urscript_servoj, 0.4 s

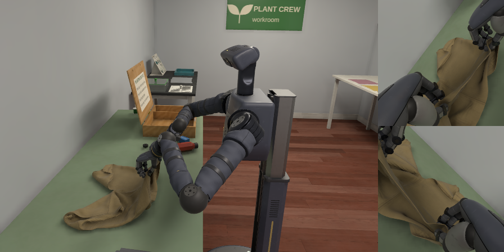R joints 61 43 -82 130 27 -84 76, 451 -95 903, 5 1 -100, 99 16 5, 0, tips 17 46 121, 21 59 125, 4 55 123, -13 54 122, -28 56 109. L joints 49 45 -57 128 43 -77 40, 465 101 942, 4 -2 -100, -86 51 -5, 0, tips 17 -44 122, 21 -59 126, 3 -56 125, -12 -52 122, -27 -54 109. Torso joints 697. Base. Camera 263 1288 1588, 2 -94 -33, -100 -3 2
servoj([1.0655, 0.7483, -1.4271, 2.2739, 0.4798, -1.4713, 1.3336]) # right
rq_move(255) # right
set_thumb([0.017, 0.046, 0.121]) # right
set_index([0.021, 0.059, 0.125]) # right
set_middle([0.004, 0.055, 0.123]) # right
set_ring([-0.013, 0.054, 0.122]) # right
set_little([-0.028, 0.056, 0.109]) # right
servoj([0.8517, 0.7875, -0.9924, 2.2388, 0.7473, -1.3438, 0.6948]) # left
rq_move(255) # left
set_thumb([0.017, -0.044, 0.122]) # left
set_index([0.021, -0.059, 0.126]) # left
set_middle([0.003, -0.056, 0.125]) # left
set_ring([-0.012, -0.052, 0.122]) # left
set_little([-0.027, -0.054, 0.109]) # left
set_torso([0.697])
set_base([0.000, 0.000, 0.0000])

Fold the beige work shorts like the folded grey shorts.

servoj([1.0792, 0.7452, -1.4489, 2.2016, 0.4852, -1.3954, 1.3049]) # right
rq_move(254) # right
set_thumb([0.018, 0.057, 0.116]) # right
set_index([0.020, 0.048, 0.121]) # right
set_middle([0.004, 0.054, 0.123]) # right
set_ring([-0.012, 0.055, 0.121]) # right
servoj([0.8399, 0.7603, -1.0053, 2.1541, 0.7122, -1.3038, 0.6804]) # left
rq_move(254) # left
set_thumb([0.017, -0.058, 0.115]) # left
set_index([0.020, -0.044, 0.121]) # left
set_middle([0.004, -0.051, 0.123]) # left
set_little([-0.027, -0.053, 0.109]) # left
